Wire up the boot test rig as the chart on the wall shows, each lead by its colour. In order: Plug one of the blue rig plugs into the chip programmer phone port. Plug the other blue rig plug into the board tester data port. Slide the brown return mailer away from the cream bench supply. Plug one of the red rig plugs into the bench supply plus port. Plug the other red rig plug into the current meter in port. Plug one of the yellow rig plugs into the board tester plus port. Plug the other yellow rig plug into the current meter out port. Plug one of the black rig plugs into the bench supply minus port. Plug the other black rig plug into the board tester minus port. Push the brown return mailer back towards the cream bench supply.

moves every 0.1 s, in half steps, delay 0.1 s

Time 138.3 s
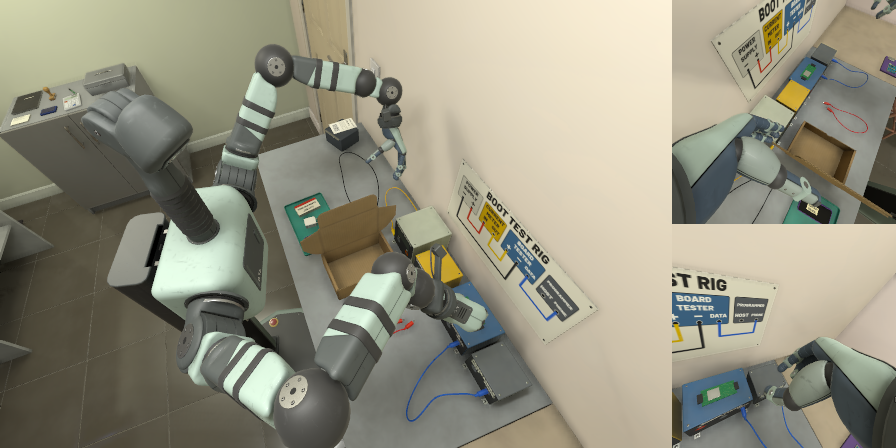C553 R556668314523590536583501445013t512521604i513558605m506537563r491534555e484609262 L522665417443567453419443516081t513510603i518411604m503411605r489410602e458595437

R498484498
R498494500
hold
hold
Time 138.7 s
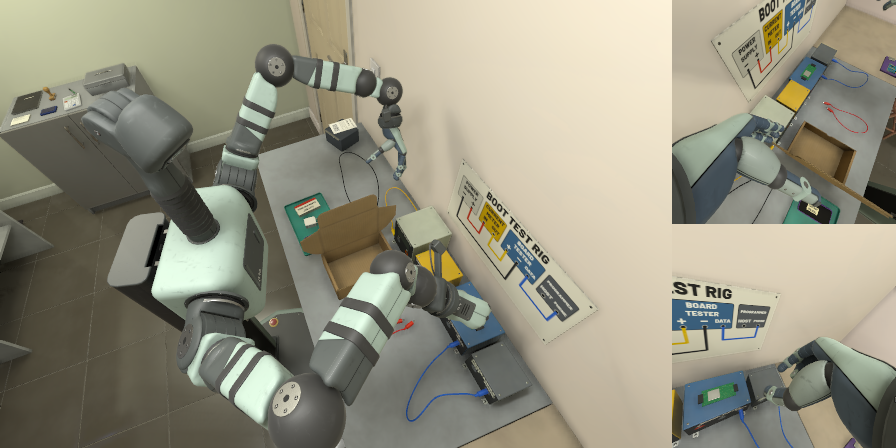C553 R556666314522590536585500447013t512521604i513558605m506537563r491534555e483609261 L522665417443567453419443516081t513510603i518411604m503411605r489410602e458595437

hold
B498505502
B496514507
B493526513
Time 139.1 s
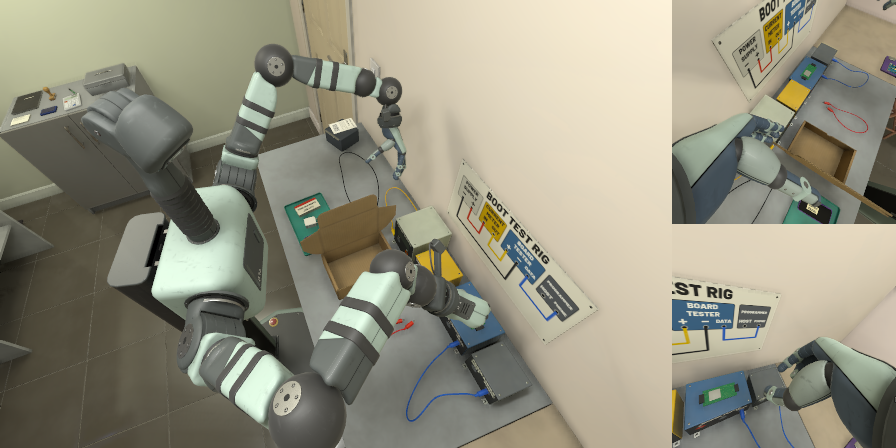C553 R556666316522590537585501447013t512521604i513558605m506537563r491534555e483609264 L521664419443568453419443516081t513510603i518411604m503411605r489410602e457595440

B490536519
B486544523
R494496510 B484551526
B482556529
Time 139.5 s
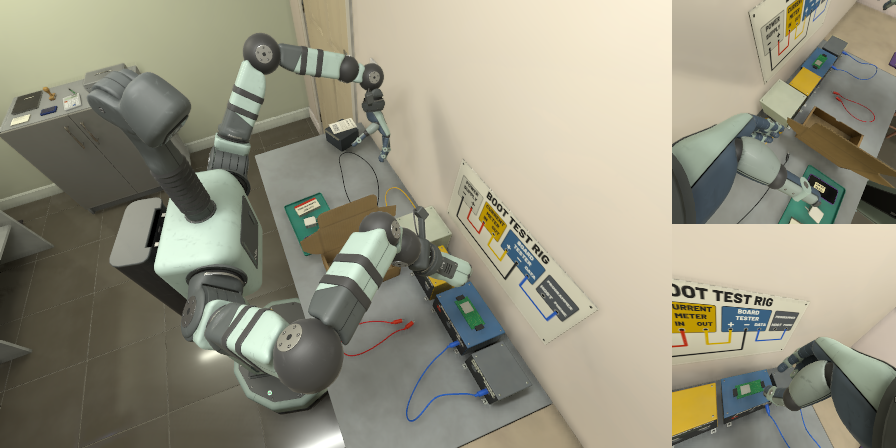C553 R551666344520591538588500453013t512521604i513558605m506537563r491534555e481608286 L509665445446567449419443511081t513510603i518411604m503411605r489410602e443595460

B481559531
B480562533
B481562532
B481561532
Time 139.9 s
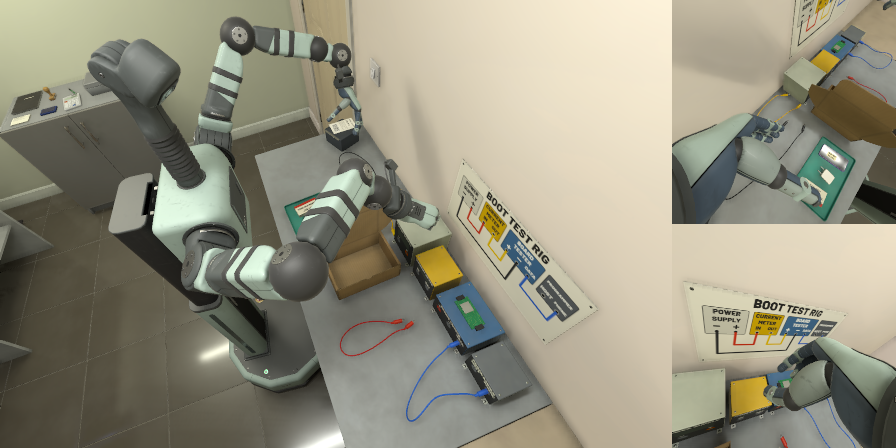C553 R540666381516590539592500461013t512521604i513558605m506537563r491534555e476609317 L489664477451567445418443503081t513510603i518411604m503411605r489410602e423595487

B482557530
B484551527
B486545524
B489536519
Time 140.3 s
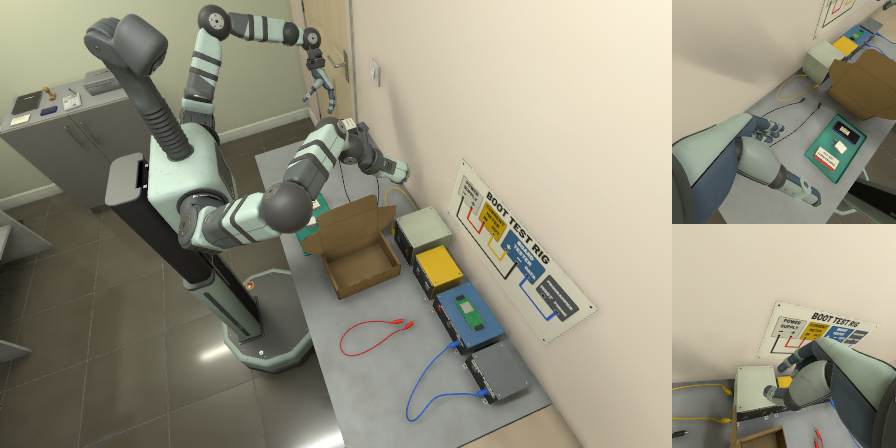C553 R527666414513591540595500469013t512521604i513558605m506537563r491534555e470609344 L469665506456567440418443497081t513510603i518411604m503411605r489410602e403595509

B492527514
B495516508
hold
hold
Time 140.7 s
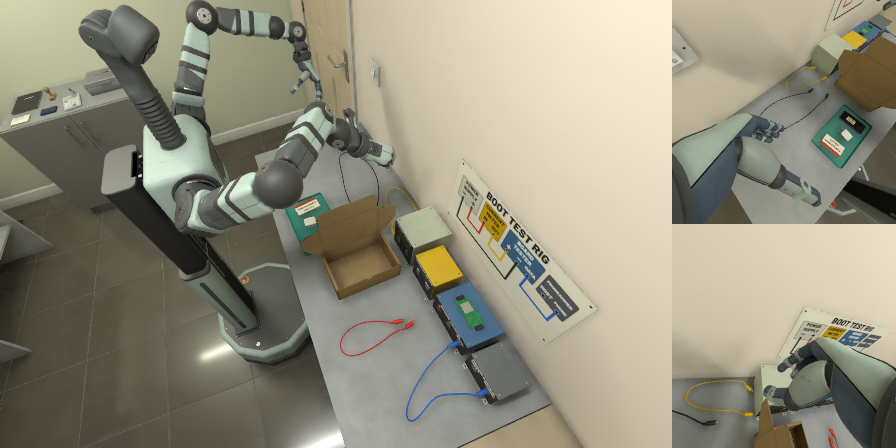C553 R522666425512591541596500472013t512521604i513558605m506537563r491534555e467609353 L461665515458567439418443494081t513510603i518411604m503411605r489410602e395595516

B500500500
Rt500499501i500501501
Rt500491502i500510502m499501510r500499505
Rt500480501i502520501m498510528r500502524
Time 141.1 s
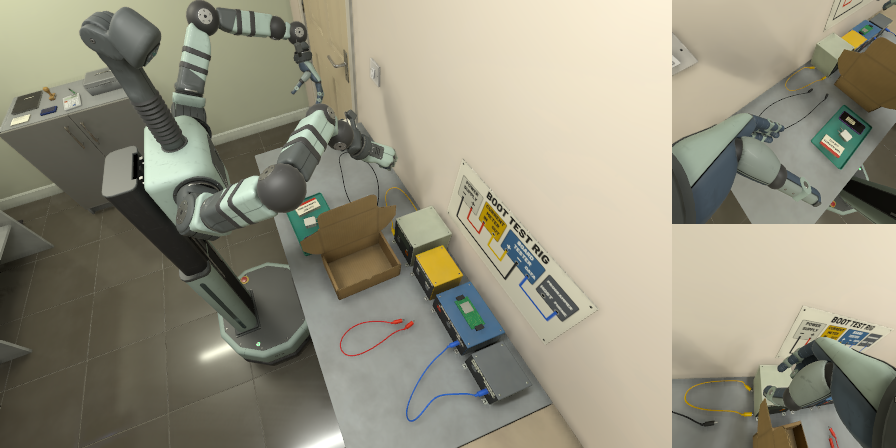C553 R523666424512590541596500472017t512519605i512561606m505536565r491533556e467609354 L462665514458567440418443494081t513510603i518411604m503411605r489410602e395595516

Rt500473499i502525499m497535540r498526544
Rt500476497i502521497m498545532r497550541
Ri504512497m500541515r497549523
Rm501525502r500534504
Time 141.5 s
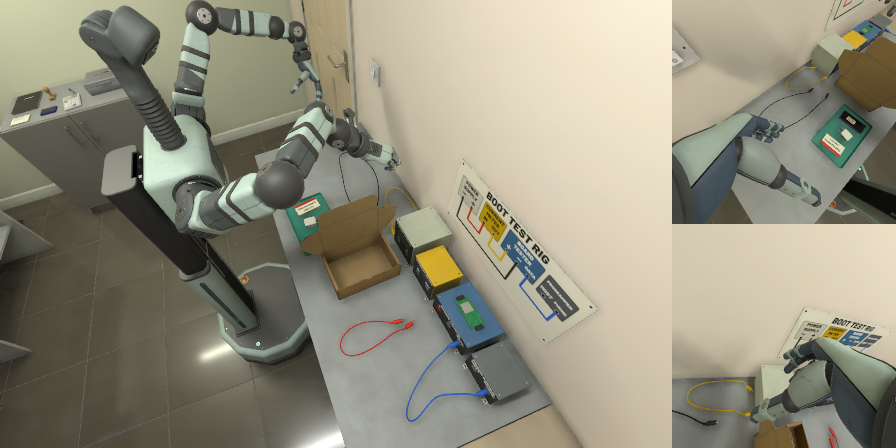C553 R523666424512590541596500472078t512492604i515587605m503578606r489574604e467609354 L461665514458567439418443494081t513510603i518411604m503411605r489410602e395595516

Rr501516498
hold
Rt500506501i501500500m500498500r501500499
R498502492498496498500t500510501i500497500m500493500r500495500
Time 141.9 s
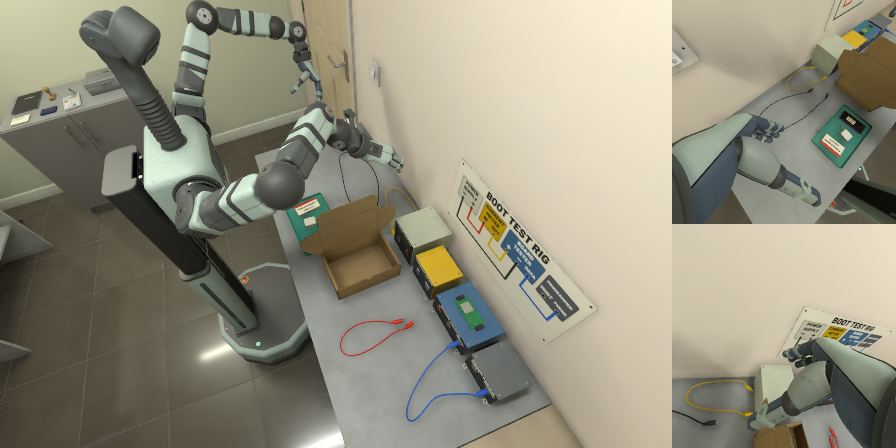C553 R523666424512590541596500472080t512490603i518585605m504588605r490589602e467609354 L461665514458567439418443494081t513510603i518411604m503411605r489410602e395595516

R500508484496492494500t500513501i500494500m500490500r500491500
R504516472494488490500t500512500i500492499m500489500r500490500
R507524462492482488500t500512500m500489500r500489500
R509532450488476484500t500511500i500494499m500489500r500489500
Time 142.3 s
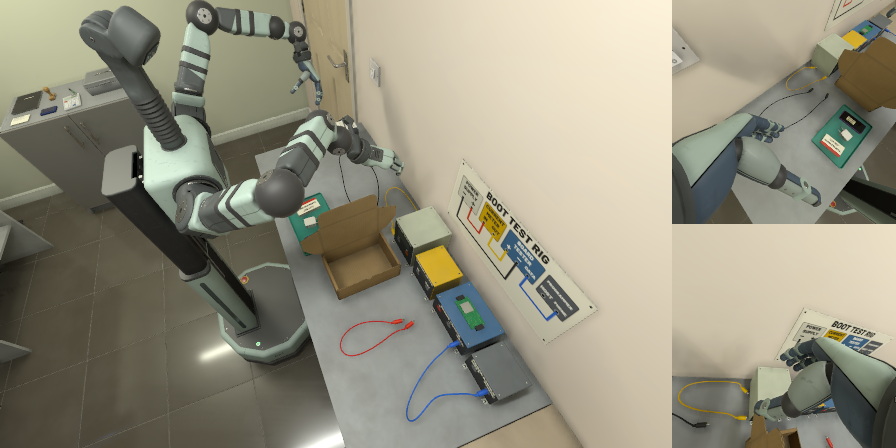C553 R524669419514591538598493480057t512505604i518576605m504576605r490577602e466611347 L461665515458567439418443494081t513510603i518411604m503411605r489410602e395595516

R509536444486472480500i500493500m500489500r500489500
R509536440486470480500t500506500i500490500m500489500r500489500
R509536440486470480500t500504500i500489500m500495500r500495500
R511538440486470480500t500503500i500495500m500496500r500495500
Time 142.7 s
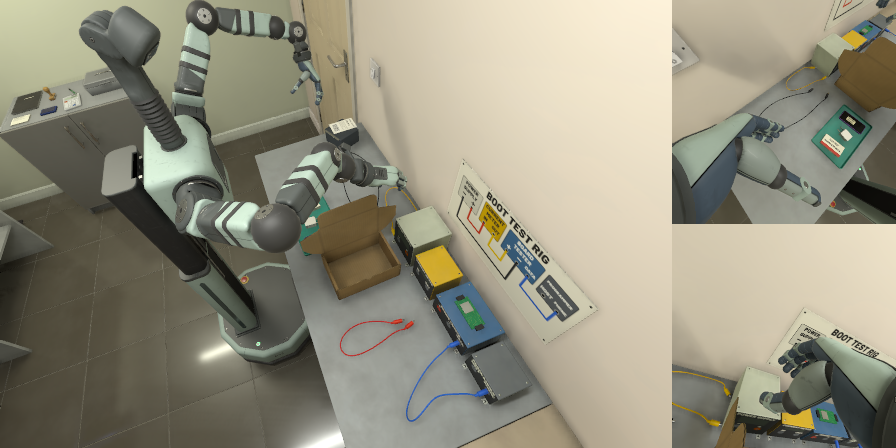C553 R526677407520593532598479503038t512514604i518566605m504563605r490565602e463621332 L461665514458567439418443494081t513510603i518411604m503411605r489410602e395595516

R511538442486470480500t500503500i500496500
R509538444486470480500t500503500m500498500
R509542448486472480500t500499500
R507556456488476484500t501500500
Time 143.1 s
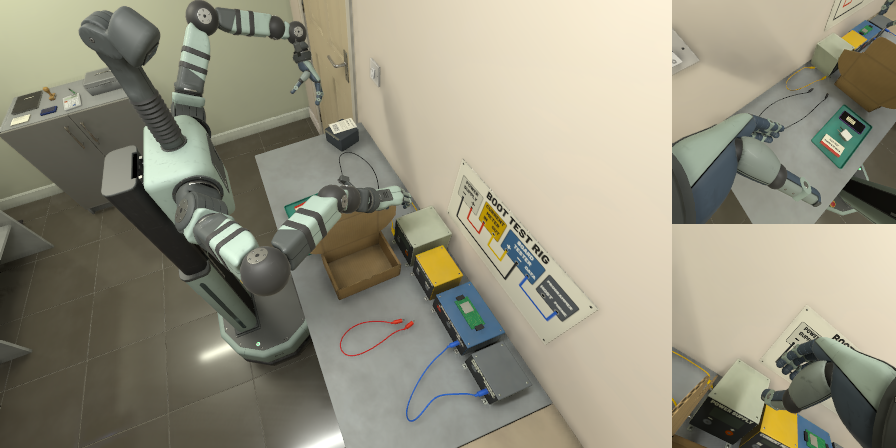C553 R529686396526592528591467525032t512517604i518562605m504561605r490562602e456633318 L461665514458567439418443494081t513510603i518411604m503411605r489410602e395595516

R505570468490482488500t500501500
R500586482494490492500t500501500
R500598492498496496500e516536508
R500604500e526536518
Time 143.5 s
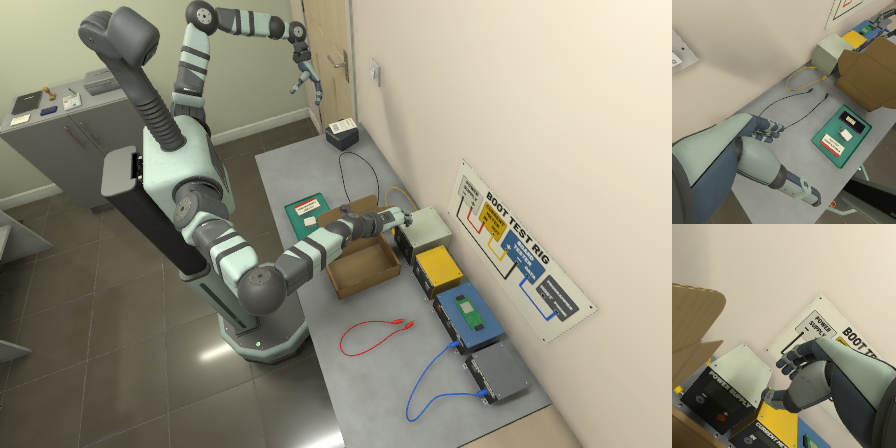C553 R529703391529592527586463534032t513517604i518562605m504561605r490562602e455641316 L461665514458567439418443494081t513510603i518411604m503411605r489410602e395595516

R498606502
R496598502
R496584502
R498566500
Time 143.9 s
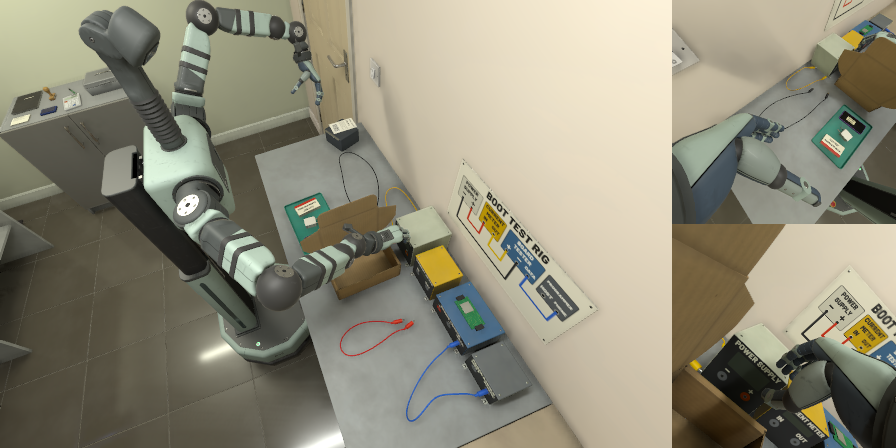C553 R530724391529592526586463534032t513517604i518562605m504561605r490562602e462648322 L462665514458567440418443494081t513510603i518411604m503411605r489410602e395595516

R498550500
R498532502
R496516502
R498506500
